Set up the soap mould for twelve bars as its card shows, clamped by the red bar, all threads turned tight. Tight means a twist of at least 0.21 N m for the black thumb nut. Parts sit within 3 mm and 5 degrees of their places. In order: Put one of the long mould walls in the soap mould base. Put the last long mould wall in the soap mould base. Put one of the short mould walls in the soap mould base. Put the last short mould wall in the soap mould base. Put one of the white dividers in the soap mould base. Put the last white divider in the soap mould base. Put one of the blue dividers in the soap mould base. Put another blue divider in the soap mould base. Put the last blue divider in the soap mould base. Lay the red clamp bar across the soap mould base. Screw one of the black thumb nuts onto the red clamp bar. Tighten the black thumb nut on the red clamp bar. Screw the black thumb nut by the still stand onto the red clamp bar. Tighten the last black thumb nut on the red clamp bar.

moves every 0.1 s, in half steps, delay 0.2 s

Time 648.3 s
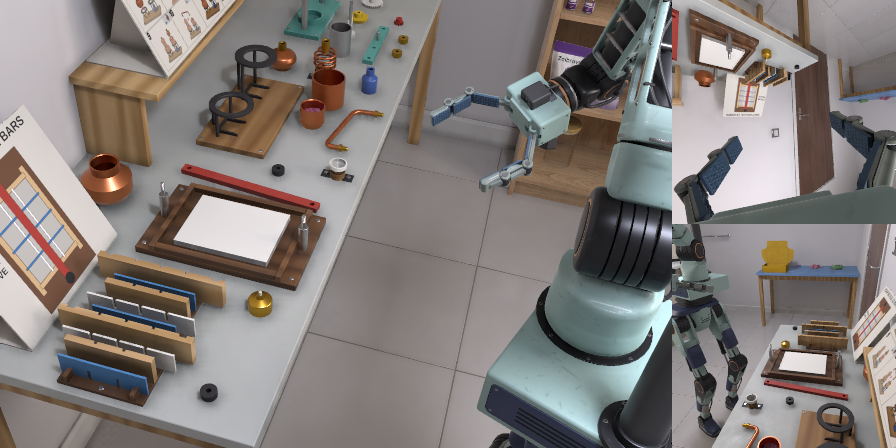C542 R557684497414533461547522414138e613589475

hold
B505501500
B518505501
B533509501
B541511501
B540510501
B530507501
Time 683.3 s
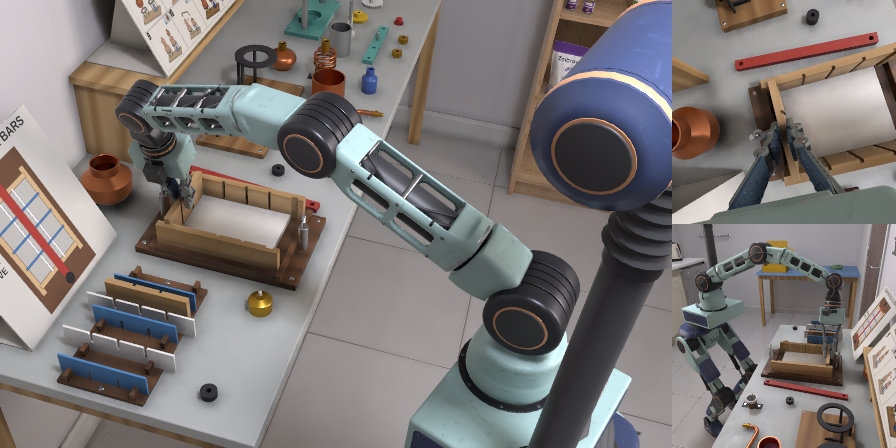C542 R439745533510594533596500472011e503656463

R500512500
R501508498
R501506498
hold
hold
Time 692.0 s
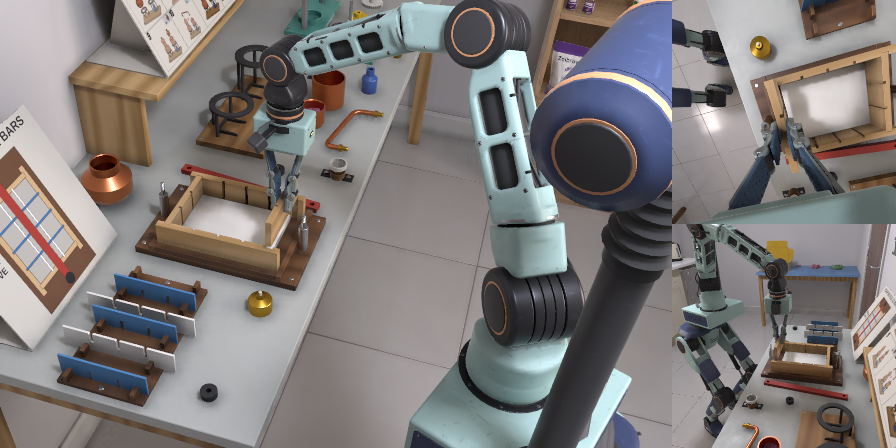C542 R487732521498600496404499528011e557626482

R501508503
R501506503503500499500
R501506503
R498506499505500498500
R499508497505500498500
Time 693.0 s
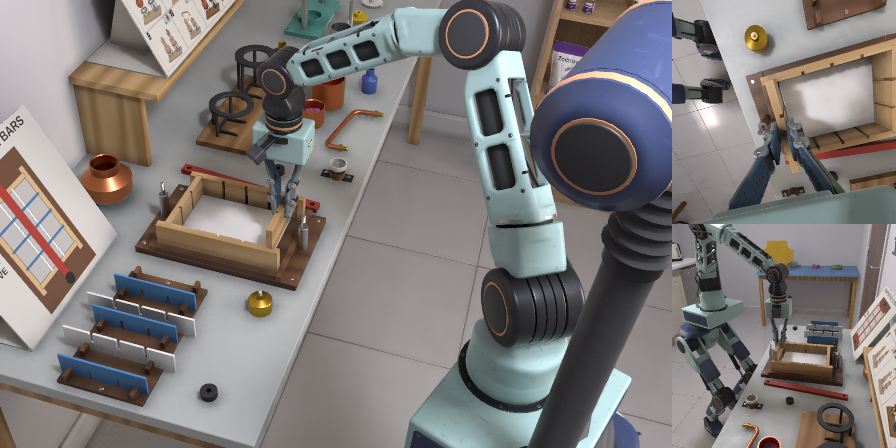C542 R487736521500600501404500528011e555626481

R498510499
R500512500
R500512500
R500510500
R500510500e504506509
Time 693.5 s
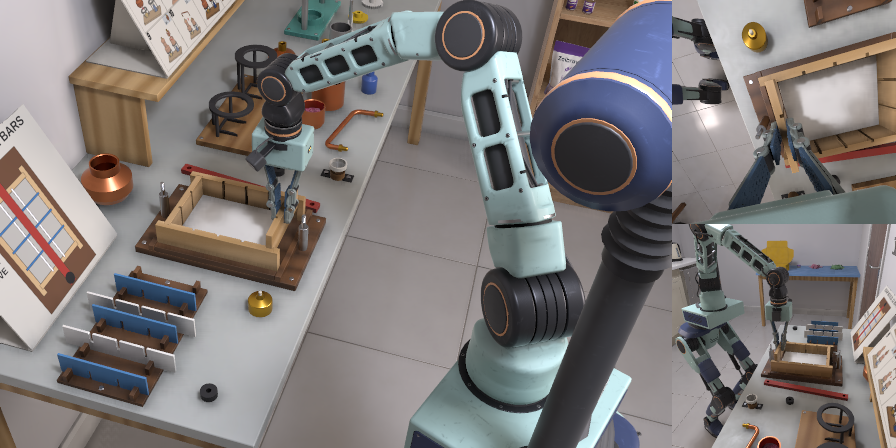C542 R487740521500600501404500528011e554627483

R500510500
R500510500
R501512498
R501512498
R500510500
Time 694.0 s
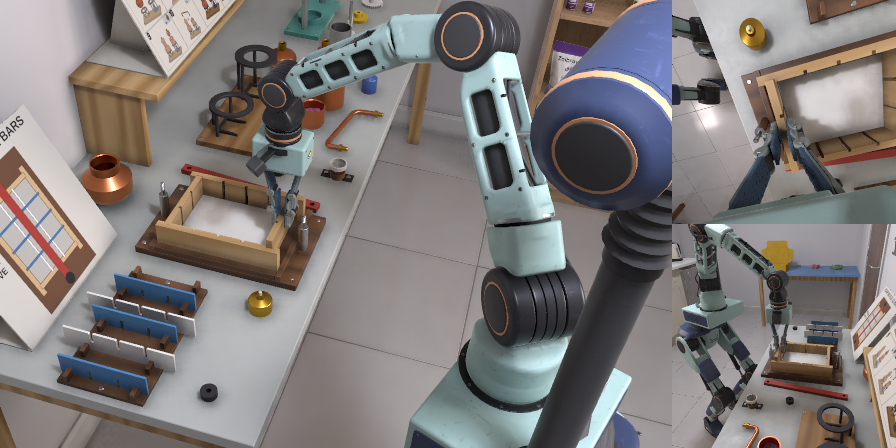C542 R487742521500600501404500528011e554629484

R500510500
R500510500
R500512500
R500512500
R500508500
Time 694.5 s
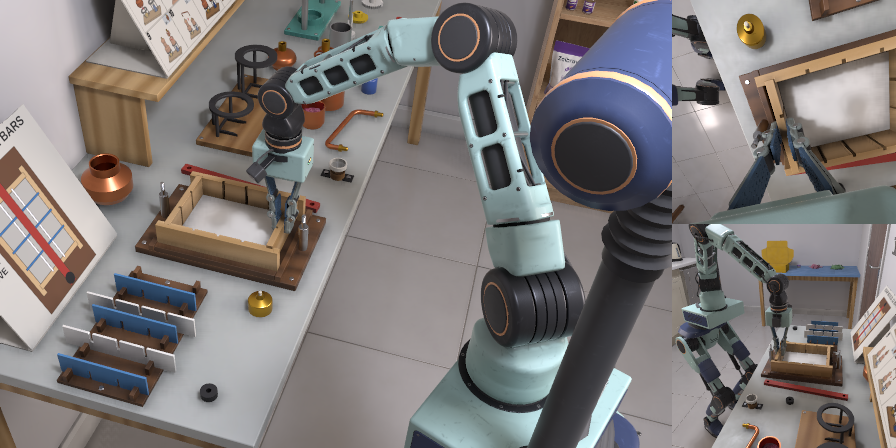C542 R487746521500600501404500528011e553630485

R500504500
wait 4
R500500500
hold
hold
hold
R500500500500500500513
hold
hold
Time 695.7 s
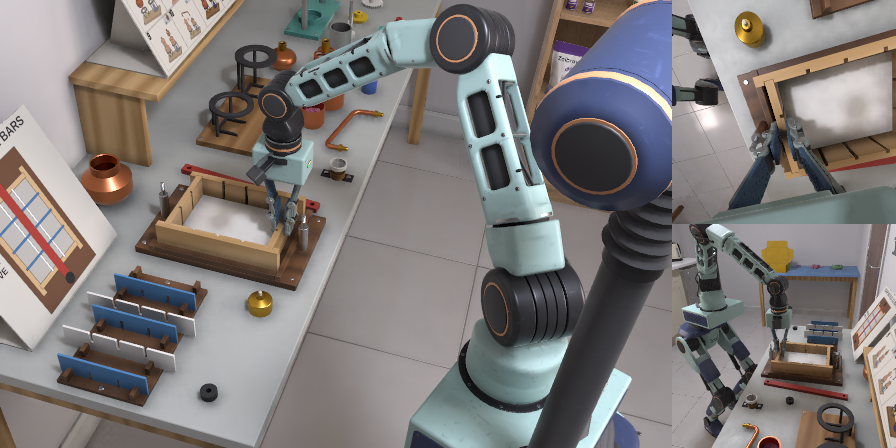C542 R487747521500600501404499528011e553630486

hold
hold
hold
R500486500
R500468500
R500448500
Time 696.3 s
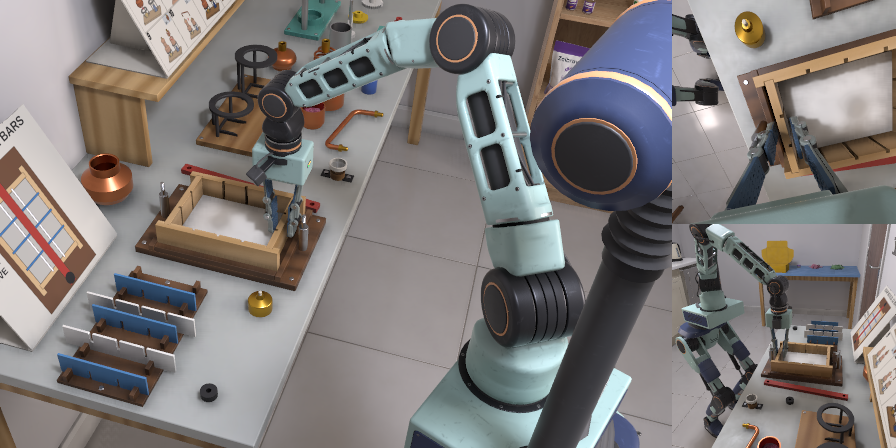C542 R487746521500600501404500528024e553630485

R496436498500502500488
R478436481496516503500
R459448462492532502500
R439474444489548503500
R426494432487560507500
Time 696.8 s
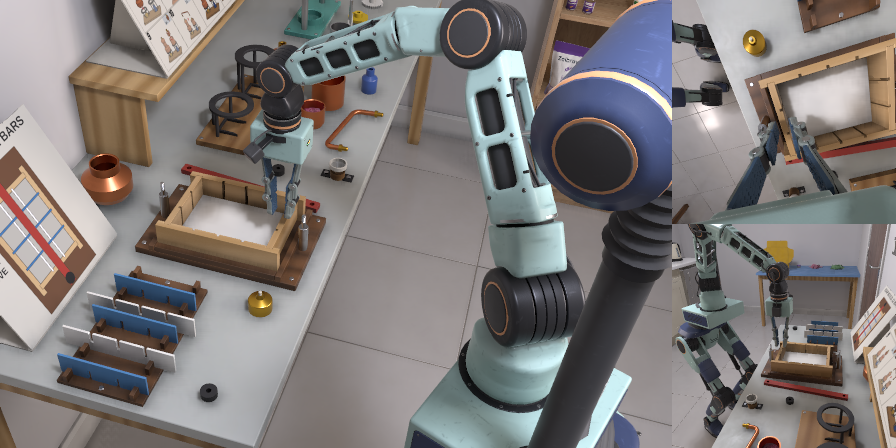C542 R484732518498600499407498536012e554624479

R420504425488564509500
R422506426490562510500
R421510427492564511500
R419514426492564514500
R421516427494564515500
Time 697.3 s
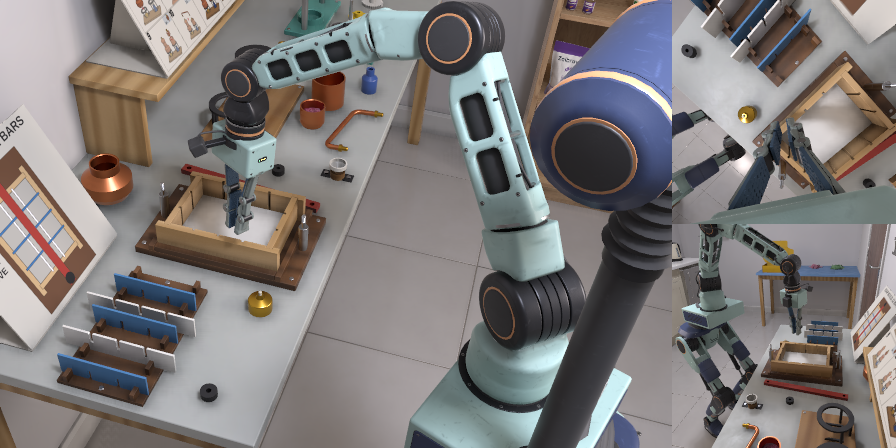C542 R464731499488599492439499580012e544623473

R425518429495562513500
R423522428497562514500
R426524432499562515500
R432522438500556513500
R442518448500546512500
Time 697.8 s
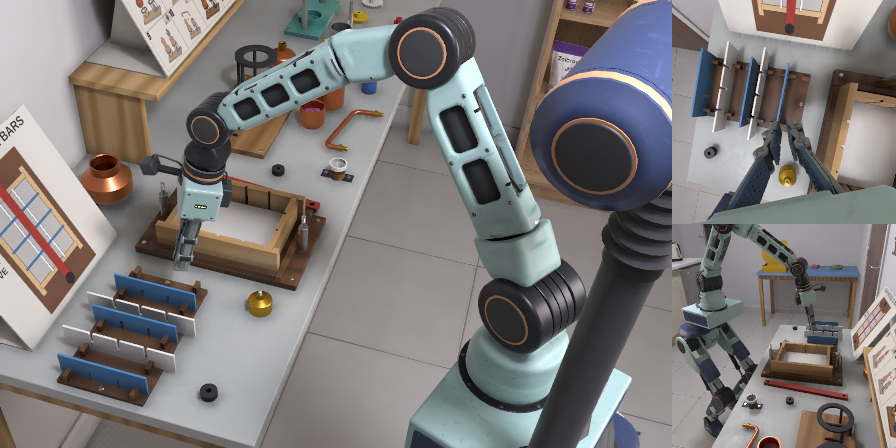C542 R442736480472596499495499600012e532622460

R458518464501534510500
R476514478501522507500
R490508492501510503500
R496502498
hold
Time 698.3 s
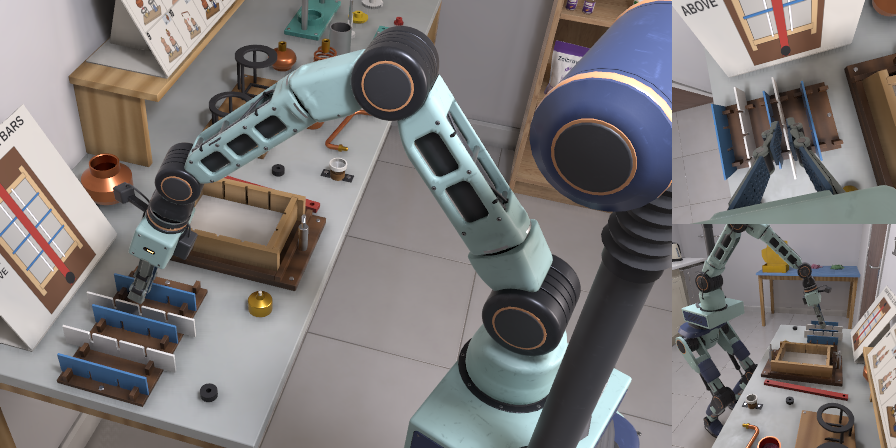C542 R430740469466593509528501596012e523623449

hold
hold
R500512500
R501526498
R501538498
R500542500
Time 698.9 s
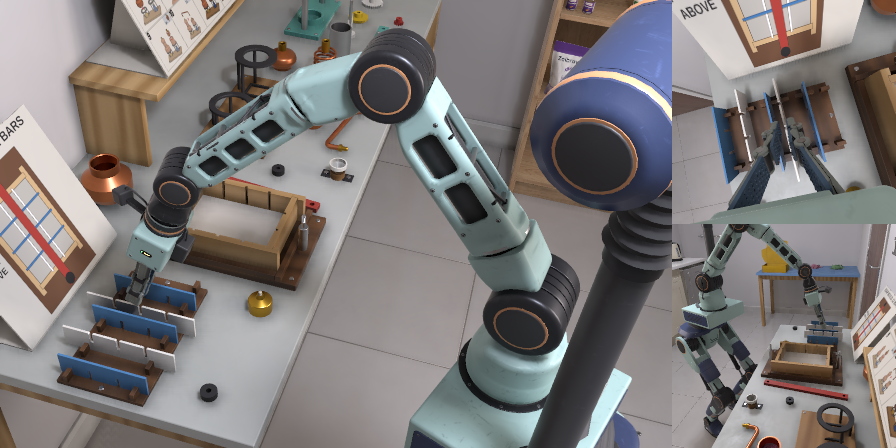C542 R430742469466593510528500596012e522624449

R500538500
R500528500
R500514500
R501506498500498500500
hold
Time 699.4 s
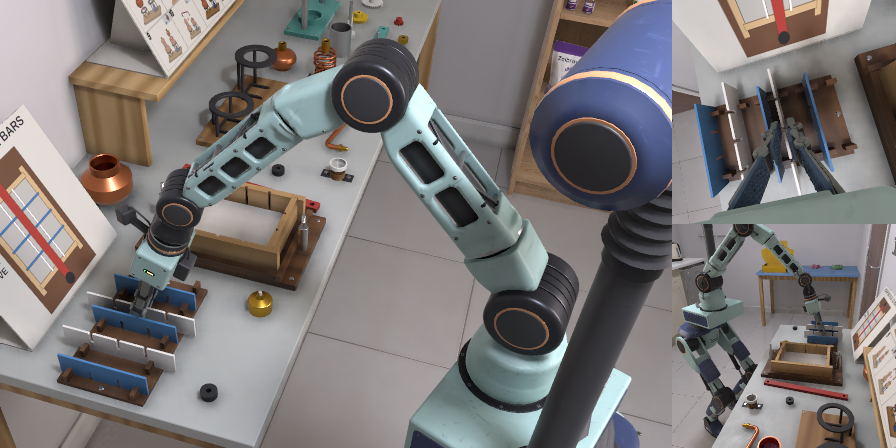C542 R430751469466593510528500596012e518627449

R501500498500500500488
hold
hold
hold
hold
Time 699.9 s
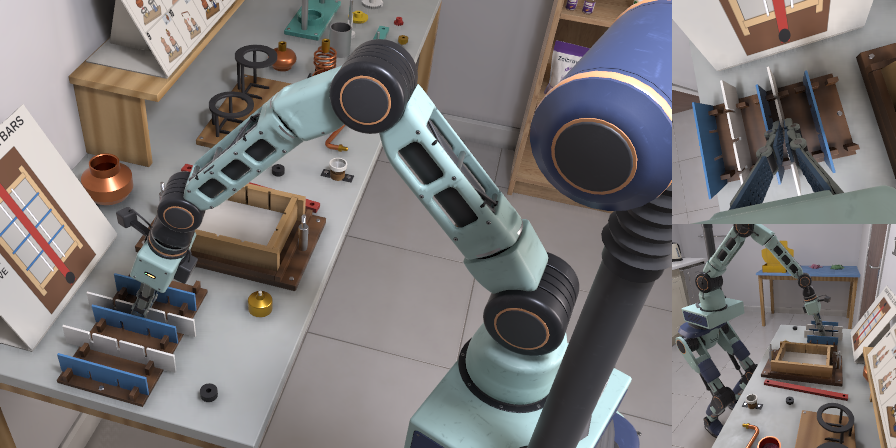C542 R430752468466593509527500596004e518627449

hold
R499484502
R500464504
R507444515
R517434532
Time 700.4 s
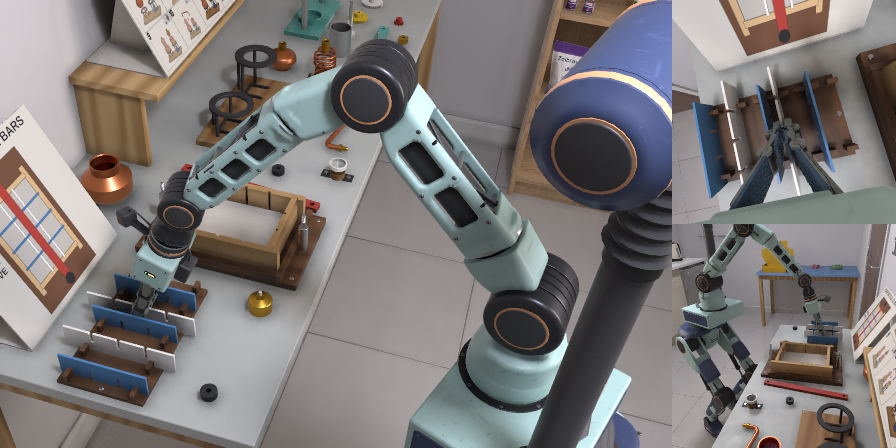C542 R430749469466593509527500596003e520626449

R531440556
R542454578
R547466589499500502500
R548470592
R550476591502500501500
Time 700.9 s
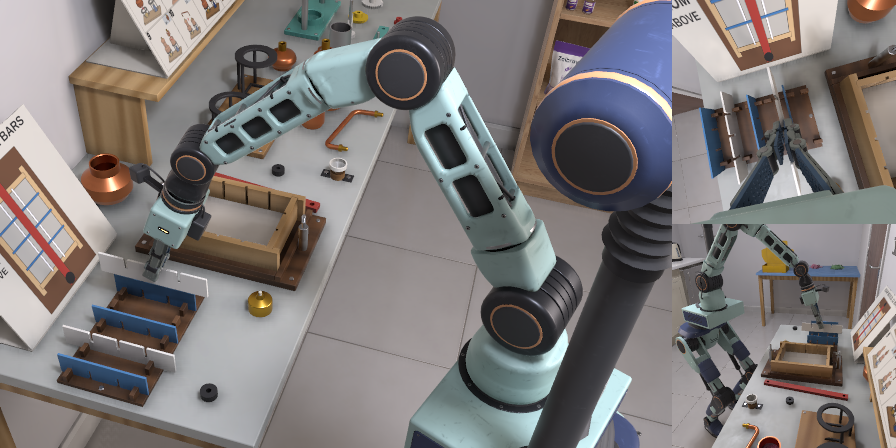C542 R438735483465593510527500596003e533619456

R549482593
R552488597
R552492597e539508549
R551496594
R551502594502500501500
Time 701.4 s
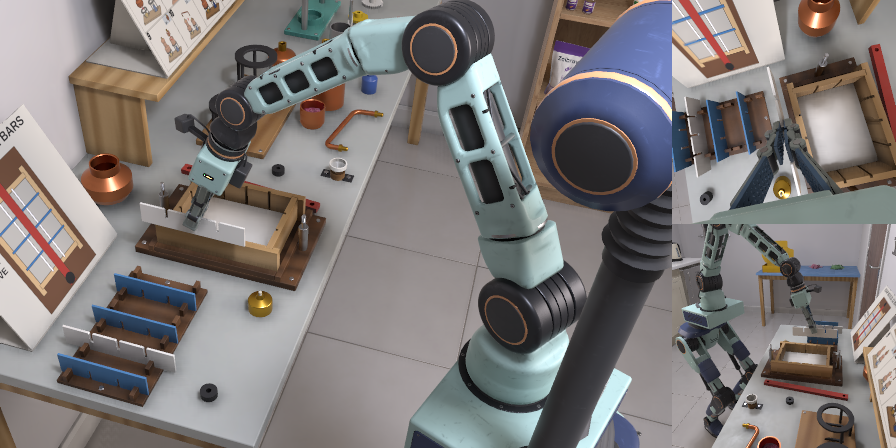C542 R452729509465593510527500596003e544619467

R547506589
R543510580502500501500
R529518552
R513524526
R502518508
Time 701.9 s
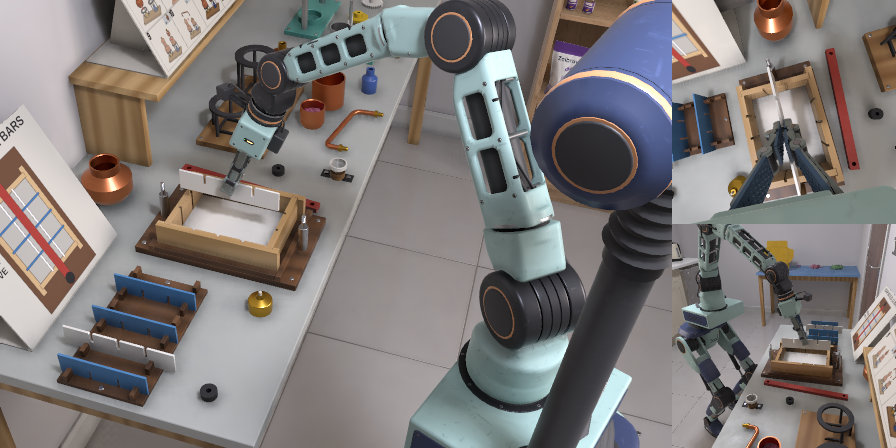C542 R465731532464593511527499596003e551624478

hold
hold
hold
hold
hold
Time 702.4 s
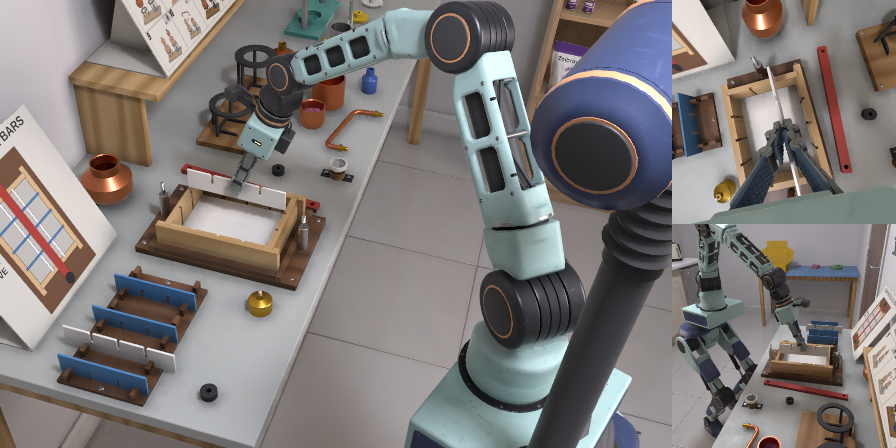C542 R465734534464593511527499596003e550625479

hold
R501502498499500502500
R500506496496500503500
R500508496
R500508500
R501506503
R502504501
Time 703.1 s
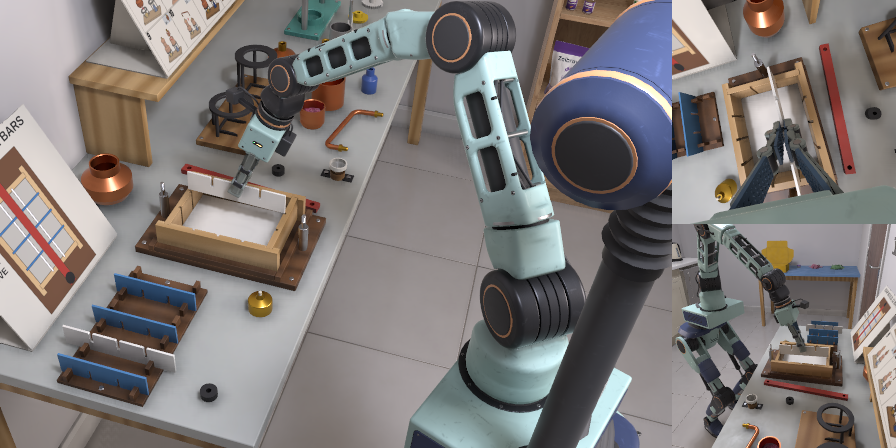C542 R466735533463592510527501596003e551626480

R501504498
R503504499
R504506500
R503504499
R501504498500498500500
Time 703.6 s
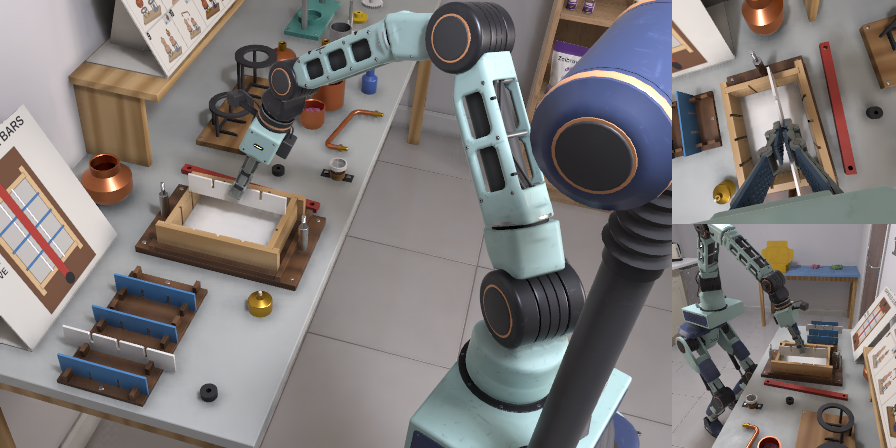C542 R466737533463592510527500596003e551626480

R500504500498500499500
R499506502499500497500
R499506502500500496500
R497508501500500496500
R498510499499500497500
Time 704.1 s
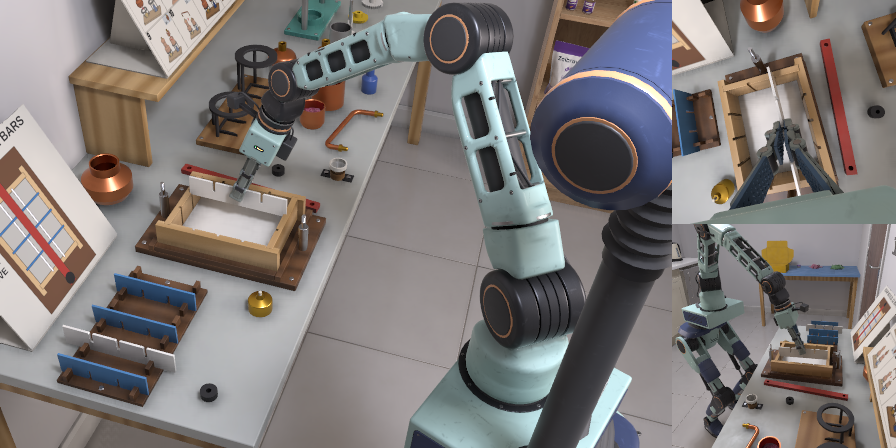C542 R466738533465593509527501596003e550627481

R500510500
R500510500
R500510500
R500512500
R500512500
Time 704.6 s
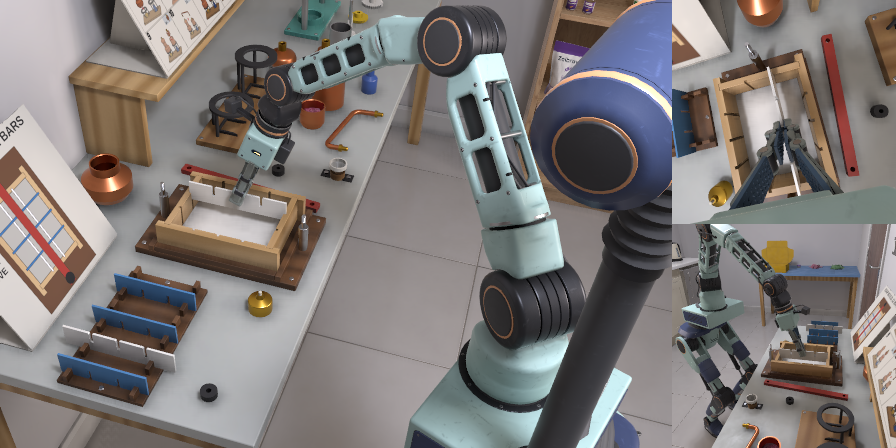C542 R466741533466594509527501596003e548628482

R500512500
R500510500
R500510500
R500510500
R500512500
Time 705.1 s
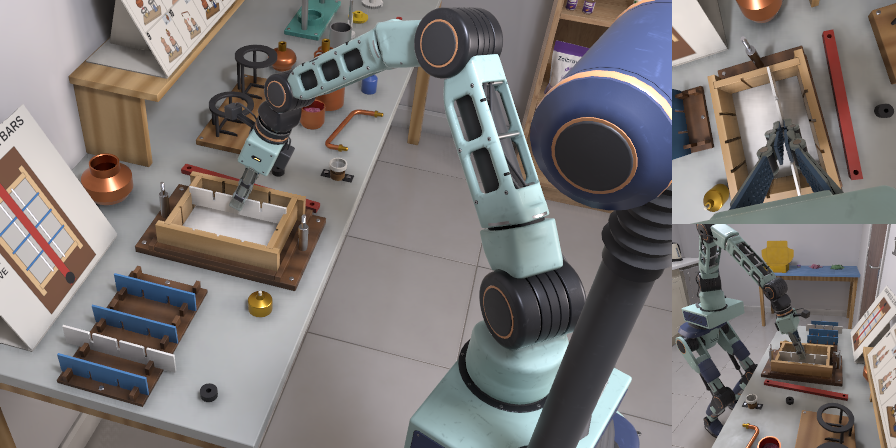C542 R466744533466594509527501596003e548630483

R498512499
R498510499
R501510498
hold
hold
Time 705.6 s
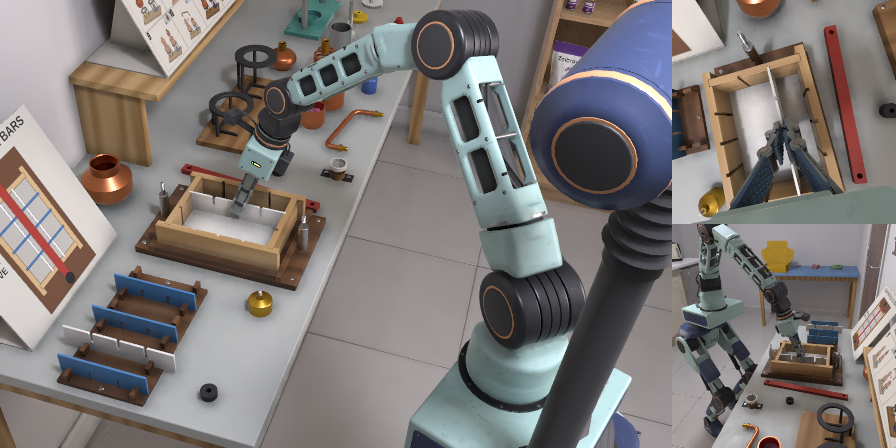C542 R466747533465593509527500596003e547631484

R500504500
hold
hold
R500504500500500500511
hold
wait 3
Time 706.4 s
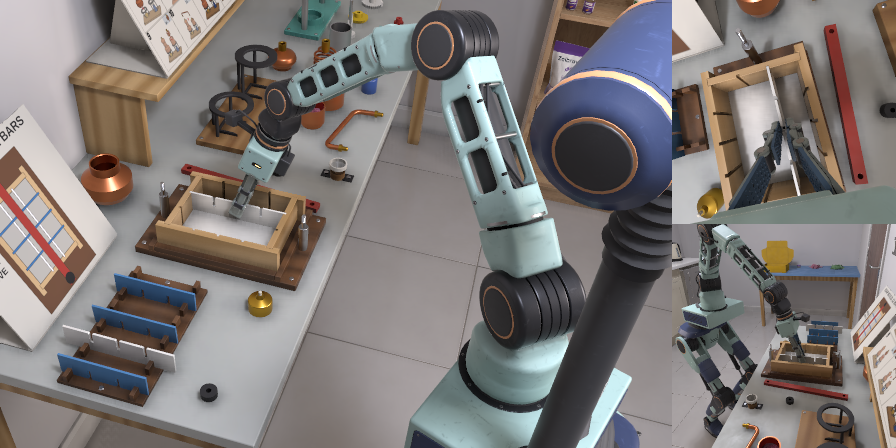C542 R466747533466593509527501596017e547631484

hold
R500484500
R499468497
R495450488
R487444474500500500496
R474458447
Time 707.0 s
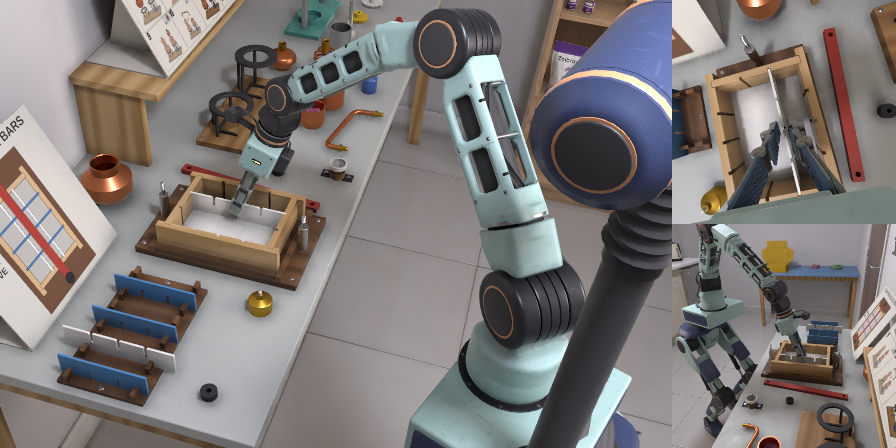C542 R466743533465593509527501596017e548628481

R463478423
R455488412
R456490410
R457494408
R457498408
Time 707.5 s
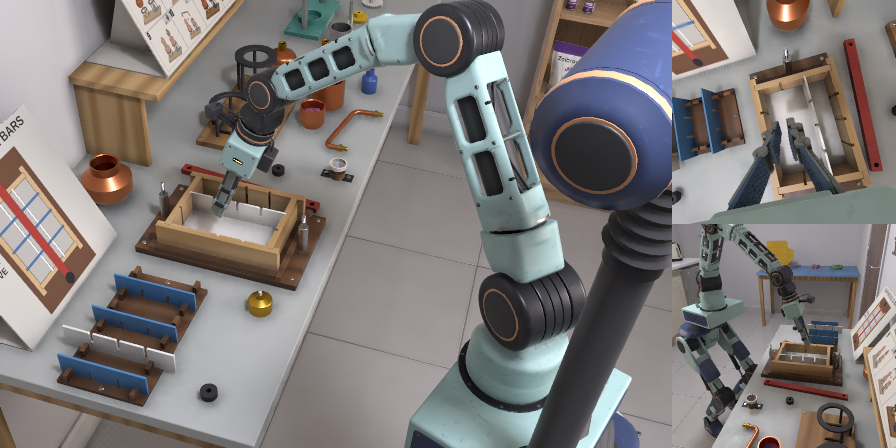C542 R457734515465593509527500596013e544621469

R456500410
R455504407
R456506410
R456508410
R455508407500500500500
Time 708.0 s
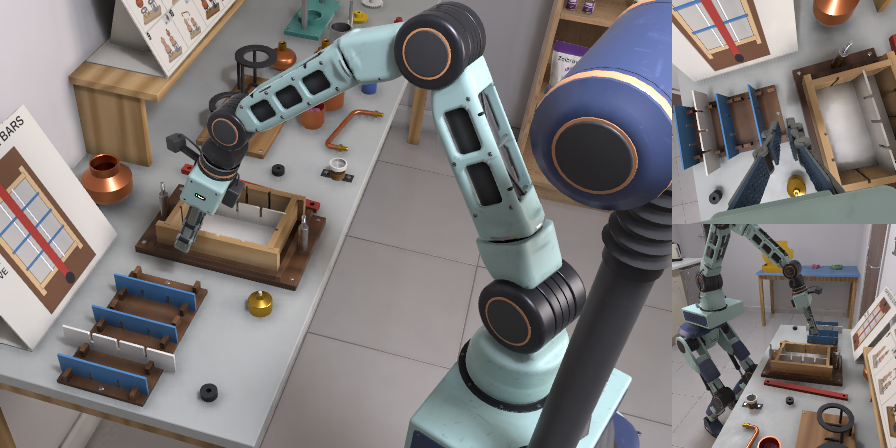C542 R444734489465593509527501596013e535618457

R456510410
R456514410
R457516412
R460514419
R464514428502500501500
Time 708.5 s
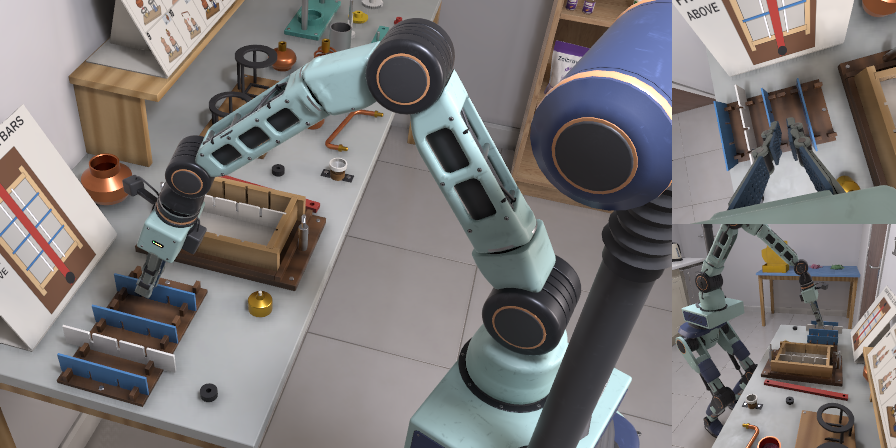C542 R432737465466593509527501596013e525620445

R474512447
R483512468
R494506485
R498502495
hold
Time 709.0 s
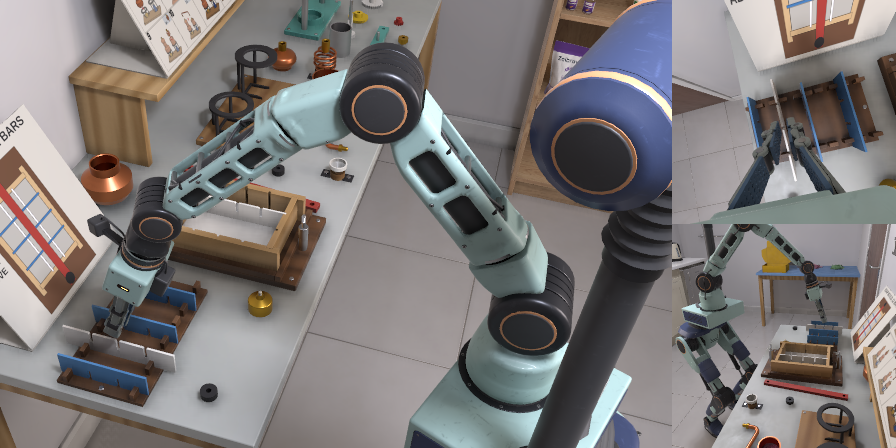C542 R425741450465593510527500596013e519623438

hold
hold
R500512500
R501526498
R503538499
R500540500
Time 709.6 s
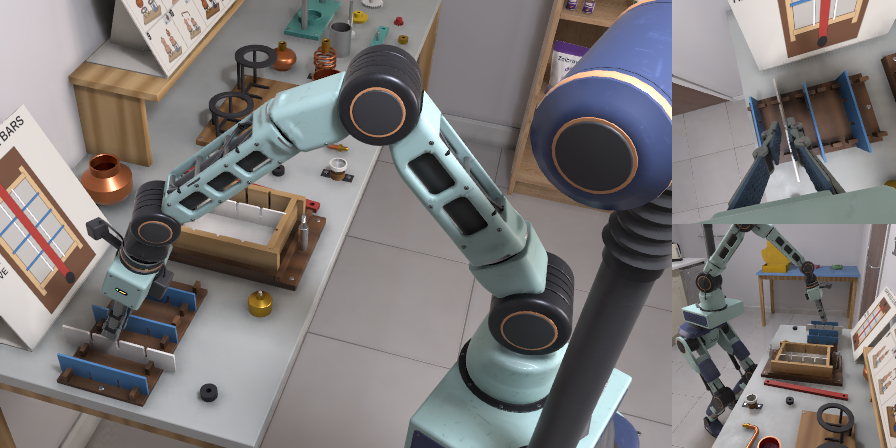C542 R425742449465593510527500596013e518624438

R500536500
R500528500
R502516501
hold
hold
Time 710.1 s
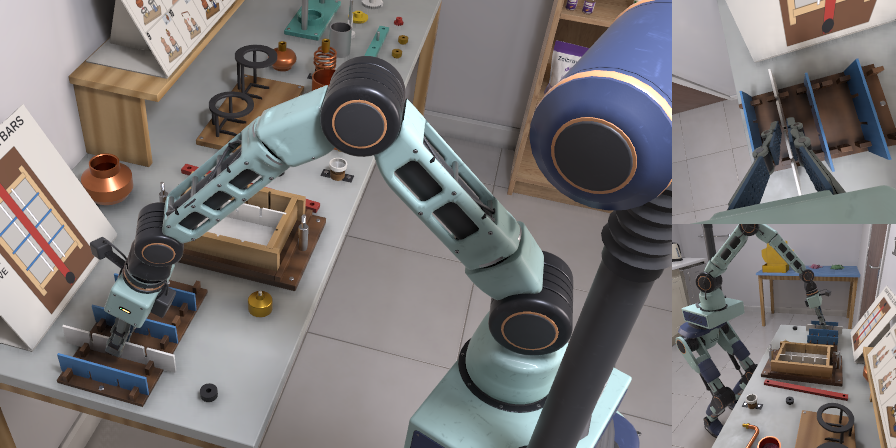C542 R425751449465593510527500596013e514627438

R500498500498500499487
hold
R500500500
hold
hold
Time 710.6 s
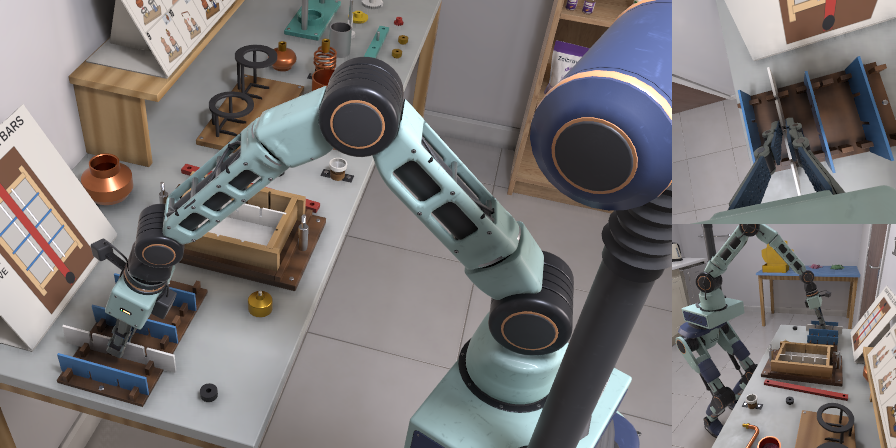C542 R425752449466593509527501596004e514628438

hold
hold
hold
R500486500
R499468502
R505448512
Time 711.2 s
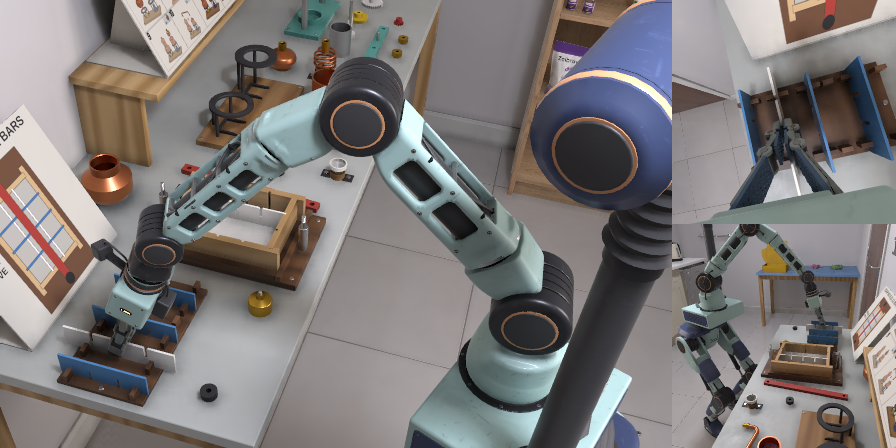C542 R425751449466593509527501596003e515627438

R512436527
R527444551500500500500
R538456576
R544468586
R547472589500500500500
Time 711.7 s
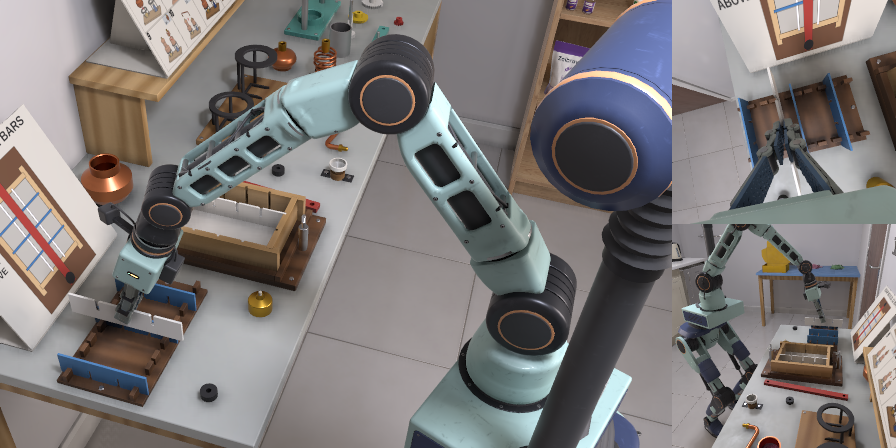C542 R430737460465593510527500596003e525620443

R546476591
R546480591
R546486591502500501500
R548492592
R548494592e538504548
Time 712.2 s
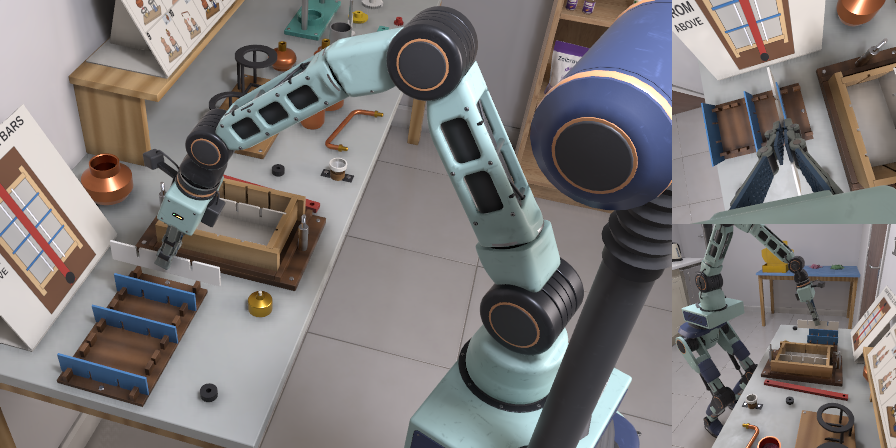C542 R443731485465593510527500596003e537616454

R547498594e537506550
R547500594499502502500e532508545
R546502591
R544504586502500501500
R538506576
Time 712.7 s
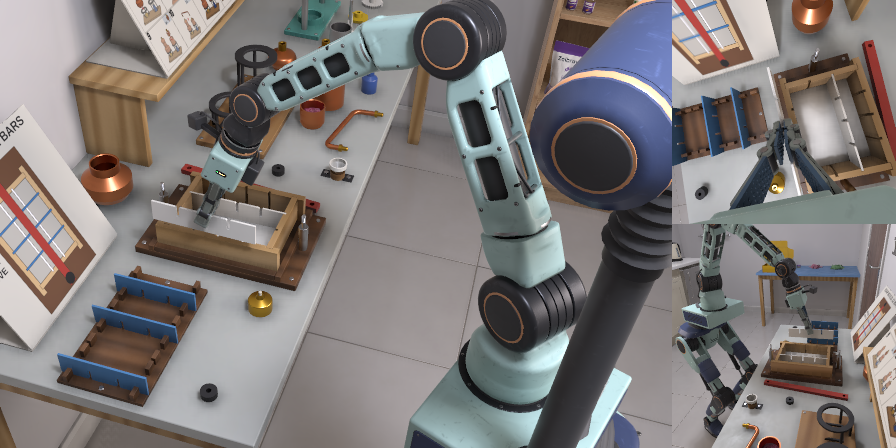C542 R456730510464593510528500596003e546618466

R524514547
R511522522
R503518506
hold
R500500500
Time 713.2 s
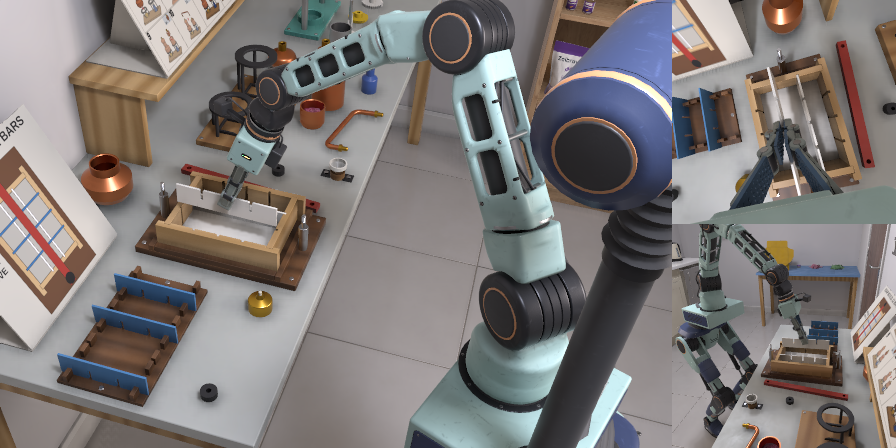C542 R462734522464593511527499596003e548621473

hold
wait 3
R499502497499500502500
R499506497
R501510498
R502508501
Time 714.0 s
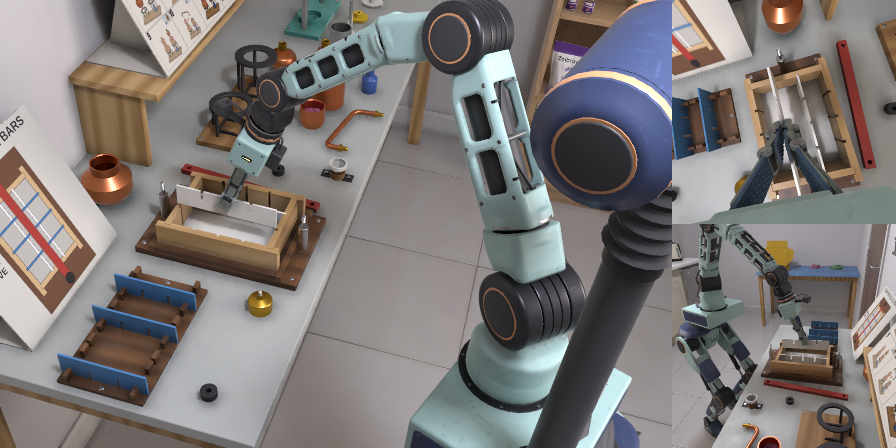C542 R462734521463592511527500596003e548621473

R501506503
R500504500
R499504497
R503504499
R504504500498500499500
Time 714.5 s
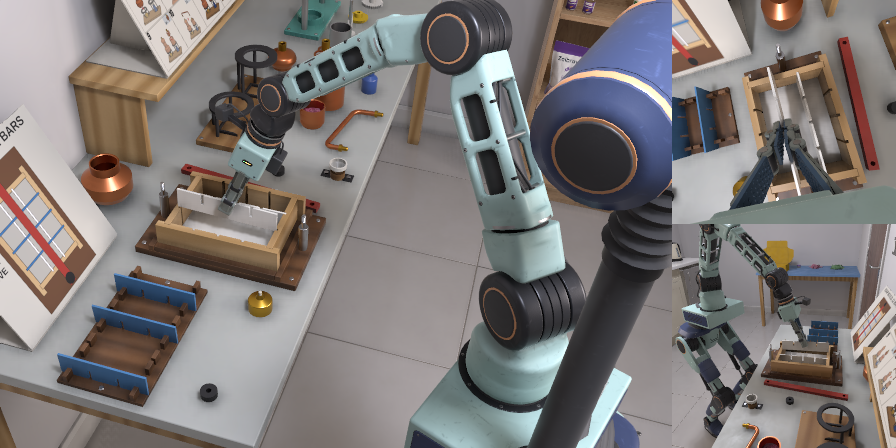C542 R462736521463592511527500596003e548622473

R503504499
R501504498500498500500
R500504500500500500500
R499504502499500497500
R496506503498500495500
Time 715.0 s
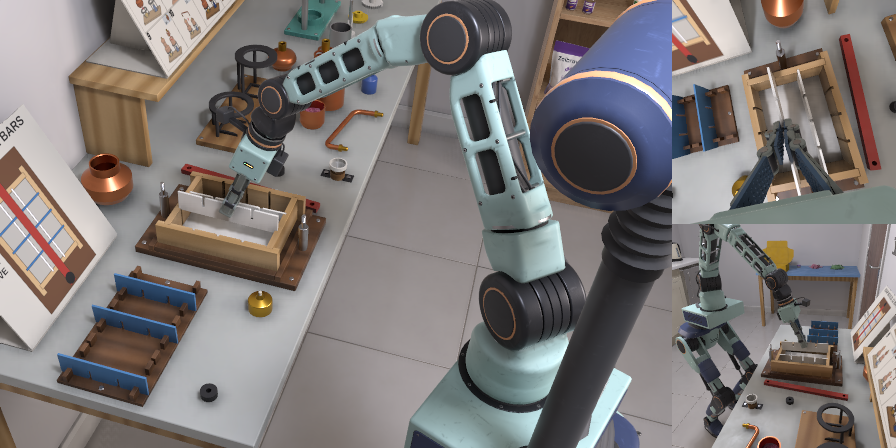C542 R463737521463593510527500596003e548622474

R497508501
R498512499
R500512500
R500512500
R500510500
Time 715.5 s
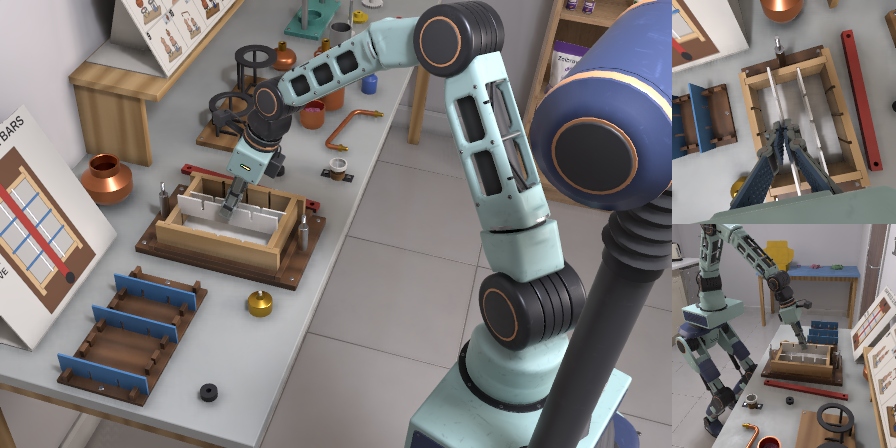C542 R462740521466593509527501596003e546624475

R500510500
R500512500
R500512500
R500512500
R500510500
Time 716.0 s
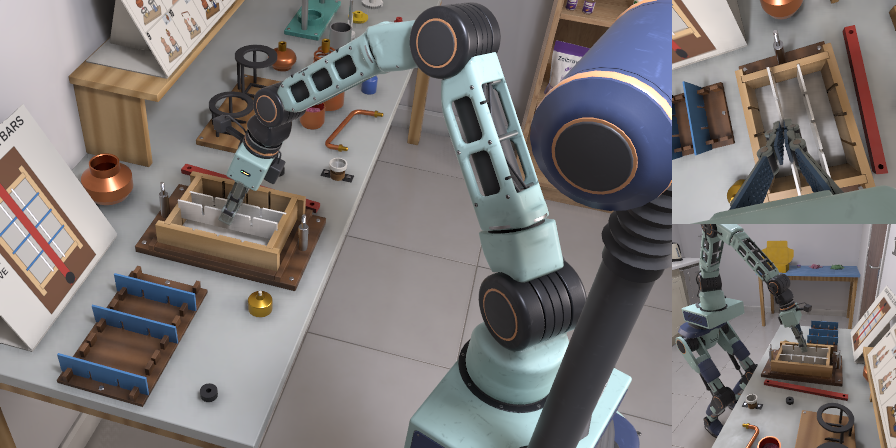C542 R462743522466593509527501596003e545625476

R500510500
R500510500
R500512500
R501512498
R501510498
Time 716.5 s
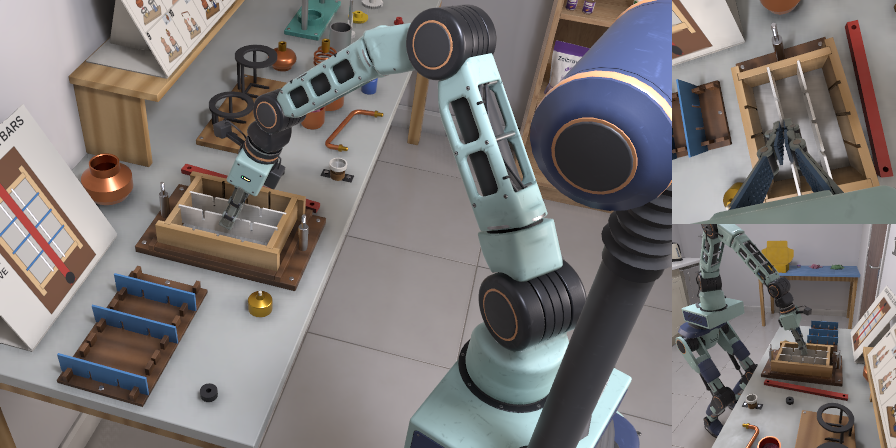C542 R462746522466593509527500596003e544627477

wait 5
R500500500
hold
hold
hold
R500500500500500500511
hold
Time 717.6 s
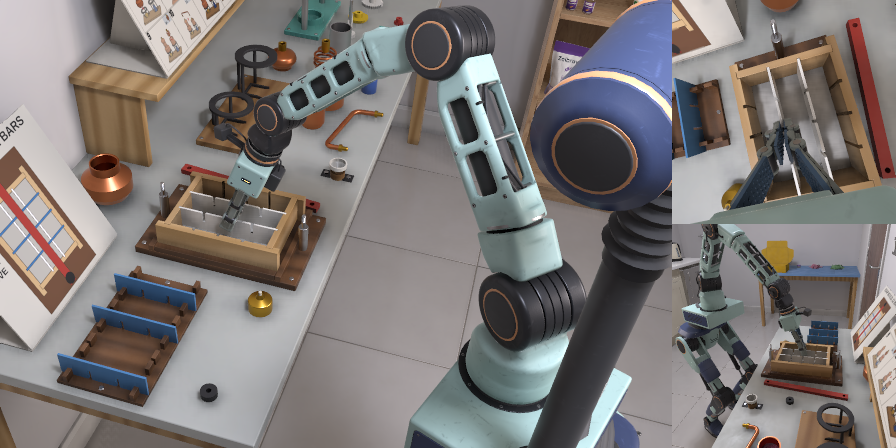C542 R462746522465593509527500596003e544627477

hold
hold
hold
hold
hold
